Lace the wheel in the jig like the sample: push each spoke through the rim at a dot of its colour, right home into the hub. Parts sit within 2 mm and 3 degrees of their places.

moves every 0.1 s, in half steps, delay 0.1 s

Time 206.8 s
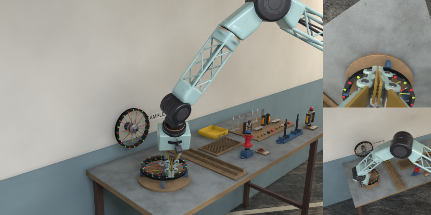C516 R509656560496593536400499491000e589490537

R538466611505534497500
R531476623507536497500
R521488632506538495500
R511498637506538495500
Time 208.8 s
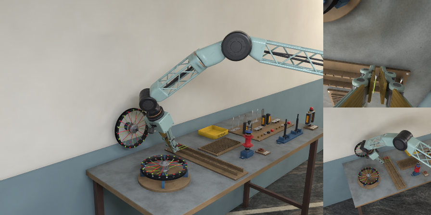C516 R513669648537587534432500573010e578530594

R503518501
R504522505
R505518506
R507512505
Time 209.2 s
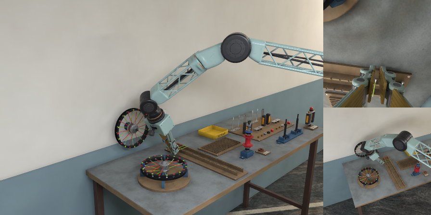C516 R514672648537586534432500573010e578532595

R507506505
R504502505
R504500503
hold
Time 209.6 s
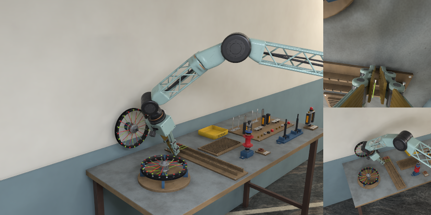C516 R515673649536587534432500573010e578532595

hold
R500500500500500500490
hold
R500500500
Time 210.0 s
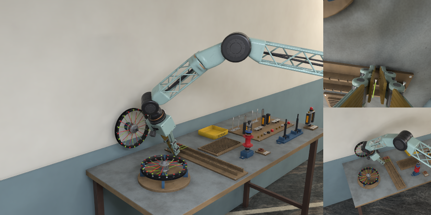C516 R516673649536587534432500573007e578532596

hold
hold
hold
R494498496
R488492488
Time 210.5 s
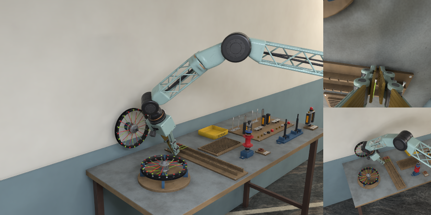C516 R515673649536587534432500573005e578532596

R479478479500498500500
R479464470502496499500
R499460447504486500500
R523468424507476501500
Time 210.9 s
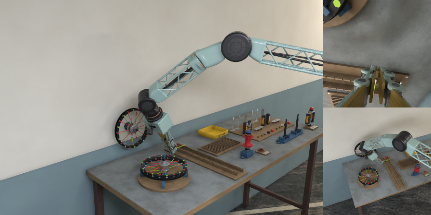C516 R512668644536586536430500571005e577531592

R541472409508468503500
R549476408507464501500
R556480404504460498500
R561484395501456497500
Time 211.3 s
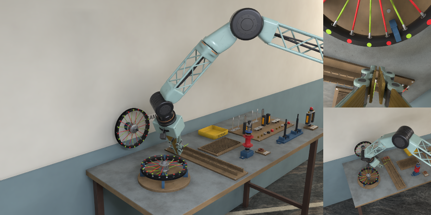C516 R520663625522584549414493550005e581508576

R563486387501452497500
R564488380500448496500
R562492375497448495500
R558498372494448492500
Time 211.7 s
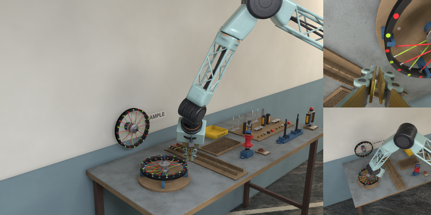C516 R534660600501583556401492513005e588488556

R553500370491446491500
R544500370489444490500
R533502371486444489500
R518504380484446485500
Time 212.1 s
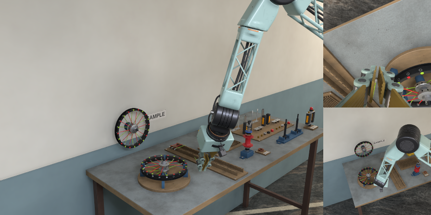C516 R544660571482585549404496471005e596477537

R501504395483446484500
R480502417481452485500
R464502440483460488500
R456502468488476493500
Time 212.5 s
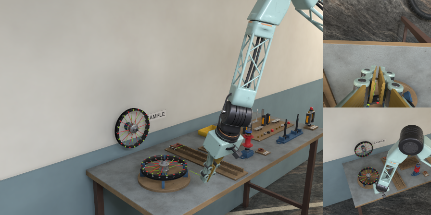C516 R544660550476591533421501438005e601471529

R462502490492488497500
R474500501
hold
hold
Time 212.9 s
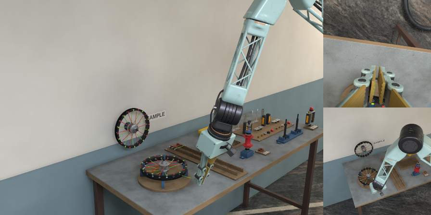C516 R538661547476594526427500432005e600471532

hold
R496498502
R495498504500498500500
R493500508
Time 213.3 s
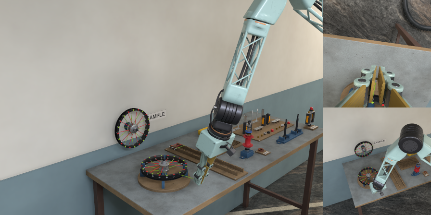C516 R537660547475593526427500432005e601471532

R488502512
R484504517
R479504521
R474506528
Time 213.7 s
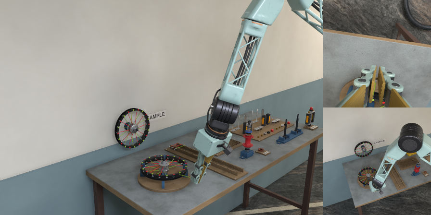C516 R534661551476593526427500431005e600472535

R471506532501500502500
R467506534
R470504530
R471504527
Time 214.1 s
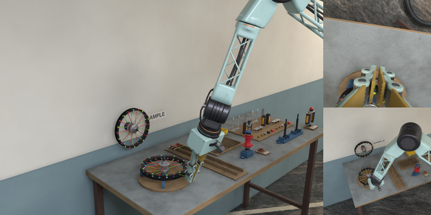C516 R528662557476593526427500431005e597475540

R477504522
R484504517
R488502512
R491500509
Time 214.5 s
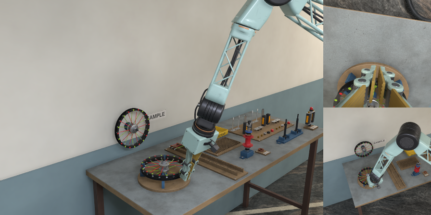C516 R524663562475593526427500431005e595477544

R493500508
R493500508
R492502506
hold
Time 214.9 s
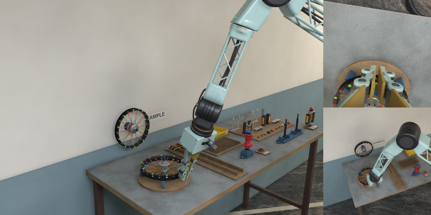C516 R522663564475593526427500431005e595478545

R496500502
hold
hold
R500500500
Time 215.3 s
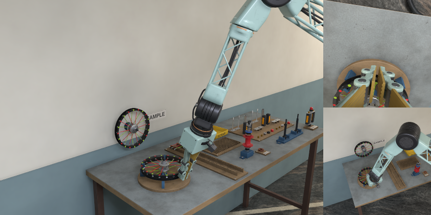C516 R522664564475593526427500431005e594478545

hold
hold
hold
R500500500
